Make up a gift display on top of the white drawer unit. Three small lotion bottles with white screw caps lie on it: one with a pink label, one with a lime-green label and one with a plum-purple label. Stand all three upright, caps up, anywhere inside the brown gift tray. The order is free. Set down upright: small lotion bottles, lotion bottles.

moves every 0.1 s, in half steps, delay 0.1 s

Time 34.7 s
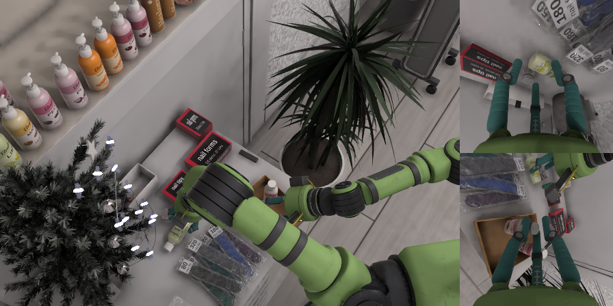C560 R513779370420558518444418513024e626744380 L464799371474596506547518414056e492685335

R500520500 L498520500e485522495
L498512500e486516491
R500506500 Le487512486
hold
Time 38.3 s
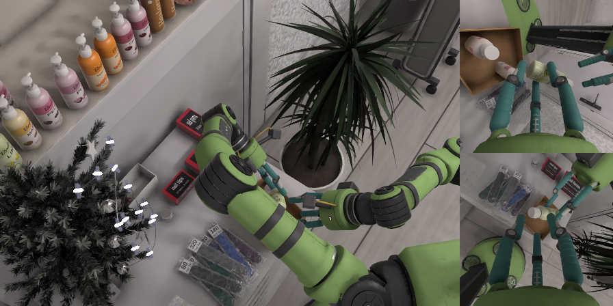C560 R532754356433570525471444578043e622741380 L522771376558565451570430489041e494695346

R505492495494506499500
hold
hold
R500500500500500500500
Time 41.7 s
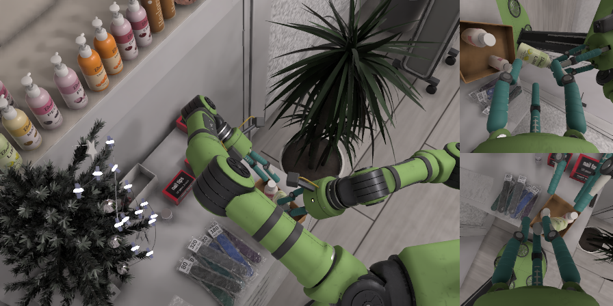C560 R526760360434574510479468592025e623746379 L515761378565559451567425499056e493695344

R488526541453512500500 L483478469
R491528543451512502500 L490488482
R493532544451512500500
R495532544451512502500
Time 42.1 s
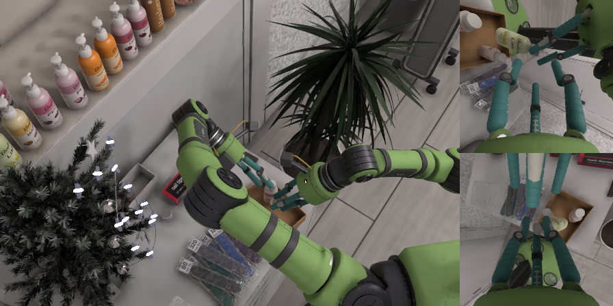C560 R524764366434575495485493599025e625750377 L511756371565559451567425499056e490692338

R496530540453512500500
R499526535455512500500
R500524531459510501500
R499520525465510501500
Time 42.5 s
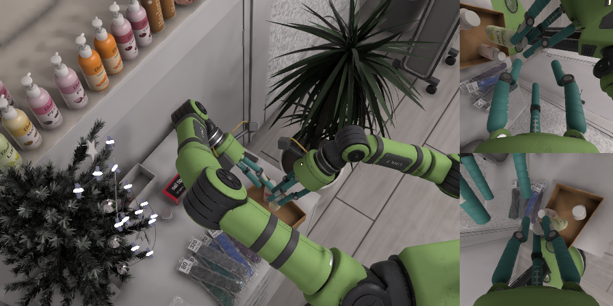C560 R523769373433571478492522597025e626753376 L511756371565558451567425499056e490692337

R499514516476506501500
hold
hold
R500500502
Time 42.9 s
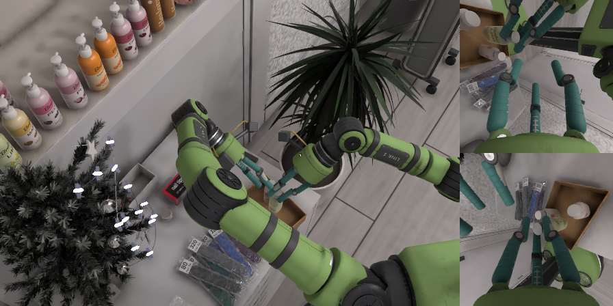C560 R523772376432567470495537593025e626755375 L511756371565558451566425499056e490692338

hold
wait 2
R500518500
R500538502500500498500
R500558502
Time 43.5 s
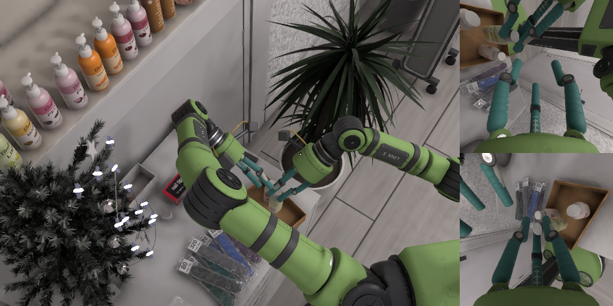C560 R523772376432567470495537593025e626755375 L511756371565558451566425499056e490692338

R501562504
R500556502e501524484
R500546502e499520484
R500532500
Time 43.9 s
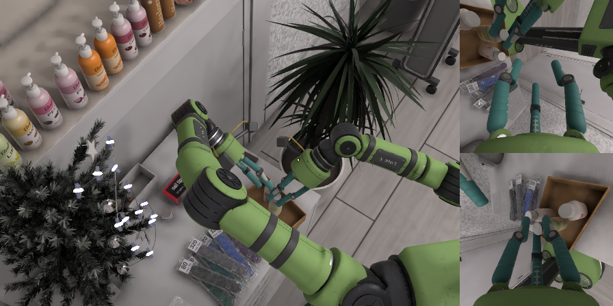C560 R523781377433567469496538593025e626758373 L511756371565558451567425499056e490692338

R500520500
hold
R500506500502500498518
hold
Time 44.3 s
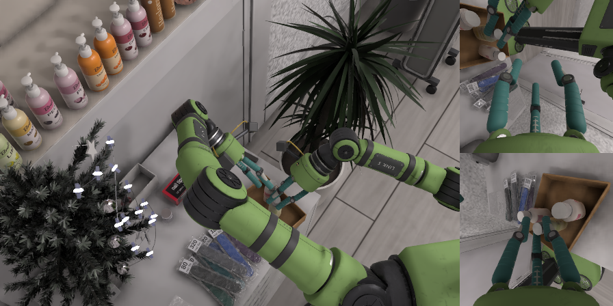C560 R523785377433567469496538593025e626760371 L511756371565558451566425499056e490692338

hold
R500500500500500500500
hold
R504492501
R511482504
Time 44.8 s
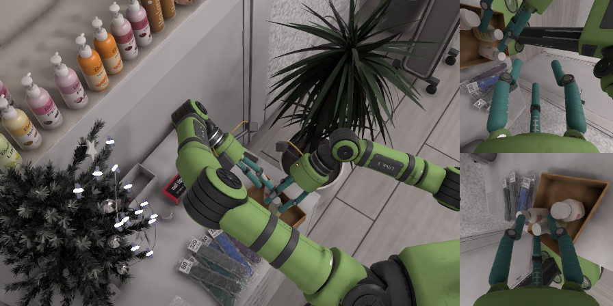C560 R523785377433568470496537593043e626760371 L511756371565558451566425499056e490692338

R520468508
R531456510
R546446506
R562438501
